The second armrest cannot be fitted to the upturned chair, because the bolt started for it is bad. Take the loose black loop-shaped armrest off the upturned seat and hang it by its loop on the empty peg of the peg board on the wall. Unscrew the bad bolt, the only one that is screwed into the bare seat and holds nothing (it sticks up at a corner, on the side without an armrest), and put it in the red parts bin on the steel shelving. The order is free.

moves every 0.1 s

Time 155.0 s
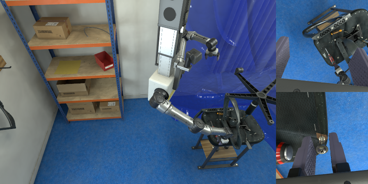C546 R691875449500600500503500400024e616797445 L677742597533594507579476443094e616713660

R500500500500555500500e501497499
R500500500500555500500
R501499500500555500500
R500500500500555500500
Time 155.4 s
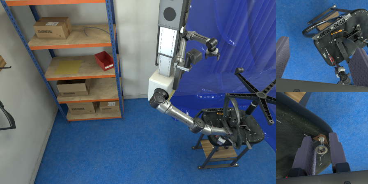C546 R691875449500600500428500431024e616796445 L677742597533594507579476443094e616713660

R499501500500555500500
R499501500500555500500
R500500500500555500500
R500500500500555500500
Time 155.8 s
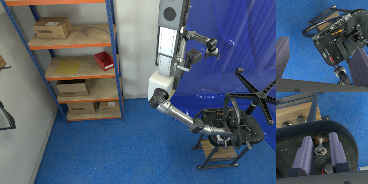C546 R691876449500600500400500496024e616796444 L677742597533594507579476443094e616713660

R500500500500555500500
R500500500500555500489
R500499500500555500500
R500499500500548500500
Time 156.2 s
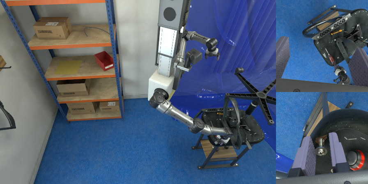C546 R691876449500600500430500571024e616797444 L677742597533594507579476443094e616713660

R500500500500509500500
R500500501500468500500
R500500501500449500500
R499500501500445500496
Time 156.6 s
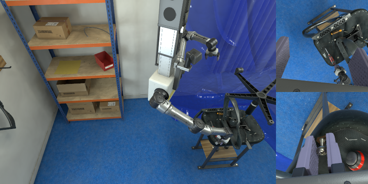C546 R691875449500600500420500561016e616797444 L677742597533594507579476443094e616713660

R499500501500444500500
R499501501500444501500
R499501501500445501500
R498501501500445500507
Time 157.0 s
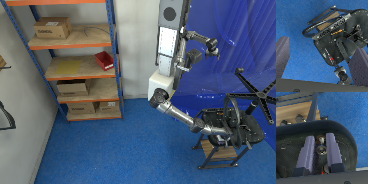C546 R691875449500600500402500481016e616796445 L677741597533594507579476443094e616713660

R498501500500445500506
R499500499500445500500
R499500500500445500500
R499500499500445500500
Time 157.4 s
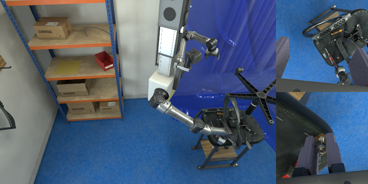C546 R691875449500600500448500415016e616796444 L677742597533594507579476443094e616713660

R500500499500445500500
R500500499500445500500
R500500500500445500500
R500500500500445500500
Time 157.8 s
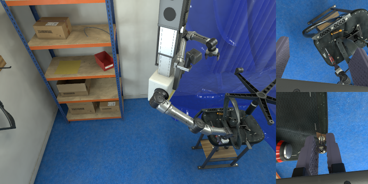C546 R690875449500600500518500402016e616796444 L677742597533594507579476443094e616713660

R500500501500445500500
R500500501500445500500
R500500501500445500500
R499500501500445500500
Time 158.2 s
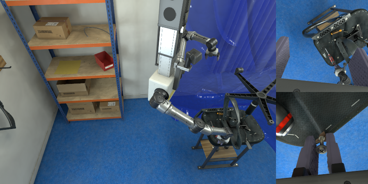C546 R691875449500600500590500456016e616796444 L677742597533594507579476443094e616713660

R499500501500445500500
R499500501500445501500
R499500501500445501500
R499500500500445500500
